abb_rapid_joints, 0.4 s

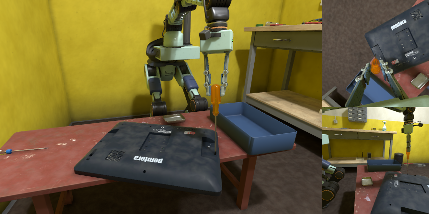R joints 10 72 15 30 -15 69 -144, 771 -85 262, 16 -2 -99, -61 -78 -9, 32. Torso joints 123. Camera 1342 -416 443, -91 22 -36, 24 97 -1
MoveAbsJ [10.4,72.3,14.7,30.1,-14.8,69.4,-144.4], vmax, fine, tool0;
g_MoveTo 31.7;
Set_torso [122.6];

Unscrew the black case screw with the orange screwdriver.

MoveAbsJ [10.5,72.6,15.2,29.8,-15.5,69.6,-149.3], vmax, fine, tool0;
g_MoveTo 0.0;
